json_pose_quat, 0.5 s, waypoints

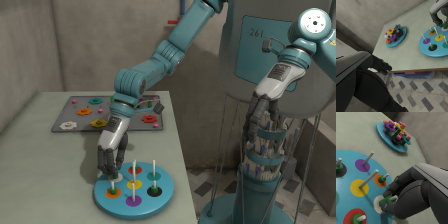R 590 -144 830, 0 0 -100, 96 28 0, 7, tips 15 35 124, 23 57 125, 7 57 125. L 388 132 990, 0 0 -100, -100 0 0, 96, tips 15 12 123, 21 -106 124, 4 -106 125. Base. Camera 931 357 1290, -65 -61 -44, -69 72 2
{"right": {"position": [0.590, -0.144, 0.830], "rotation": [0.002, 0.600, 0.800, 0.001], "gripper": 0.007, "thumb": [0.015, 0.035, 0.124], "index": [0.023, 0.057, 0.125], "middle": [0.007, 0.057, 0.125]}, "left": {"position": [0.388, 0.132, 0.990], "rotation": [0.000, 0.707, -0.707, 0.000], "gripper": 0.096, "thumb": [0.015, 0.012, 0.123], "index": [0.021, -0.106, 0.124], "middle": [0.004, -0.106, 0.125]}, "base": [0.000, 0.000, 0.000]}

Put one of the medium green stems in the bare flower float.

{"right": {"position": [0.590, -0.144, 0.829], "gripper": 0.009, "thumb": [0.015, 0.033, 0.124], "index": [0.023, 0.058, 0.125], "middle": [0.007, 0.059, 0.125]}}
